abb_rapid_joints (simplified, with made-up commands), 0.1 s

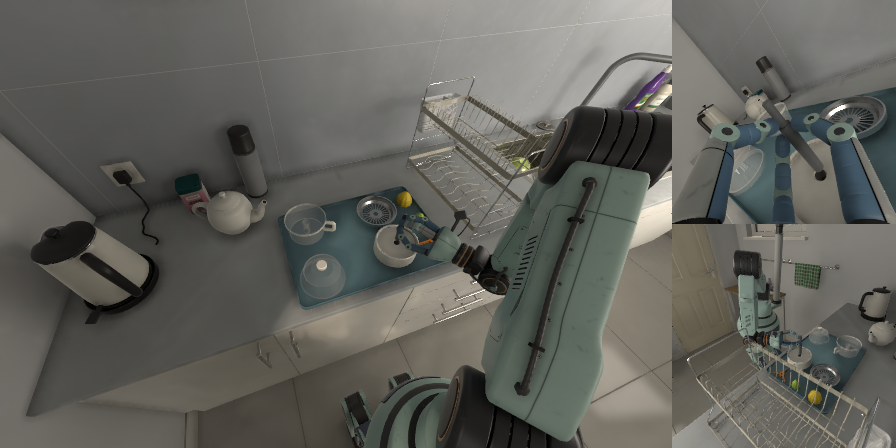R joints 50 45 131 97 96 -28, 395 -132 142, 83 56 0, 26 -39 -88, 15, tips 0 -14 144, 16 8 146, -12 5 144. Torso joints 271. Base. Camera 45 185 675, 60 -21 -77, -33 -95 0
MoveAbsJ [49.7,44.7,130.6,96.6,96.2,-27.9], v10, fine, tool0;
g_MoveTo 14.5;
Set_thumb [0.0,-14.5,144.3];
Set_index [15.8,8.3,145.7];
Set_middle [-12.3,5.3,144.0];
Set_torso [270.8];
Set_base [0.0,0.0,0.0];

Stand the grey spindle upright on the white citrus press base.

MoveAbsJ [49.8,45.1,130.5,96.5,95.5,-26.8], v30, fine, tool0;
g_MoveTo 0.0;
Set_thumb [0.0,-10.4,142.4];
Set_index [5.0,1.6,139.8];
Set_middle [-4.7,5.7,141.0];
Set_base [-0.1,0.2,0.0];
